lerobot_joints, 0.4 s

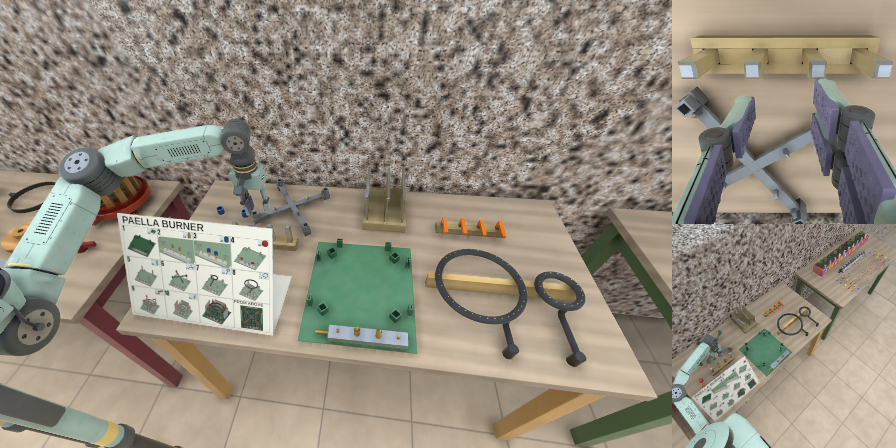R joints -5 111 90 77 69 94 106, 696 -344 156, 0 0 -100, -1 100 0, 42. Torso joints 612. Base. Camera 53 -704 785, 68 12 -72, 14 -99 -3
{"j1.pos": -4.5, "j2.pos": 111.3, "j3.pos": 90.0, "j4.pos": 77.5, "j5.pos": 69.2, "j6.pos": 94.3, "j7.pos": 105.9, "grip.pos": 35, "t1.pos": 612.4, "forward.pos": 0.0, "left.pos": 0.0, "turn_left.pos": 0.0}

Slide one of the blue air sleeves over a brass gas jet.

{"j1.pos": -11.4, "j2.pos": 107.3, "j3.pos": 94.1, "j4.pos": 77.0, "j5.pos": 72.2, "j6.pos": 89.8, "j7.pos": 98.9, "grip.pos": 35, "t1.pos": 612.5, "forward.pos": 0.0, "left.pos": 0.1, "turn_left.pos": 0.0}
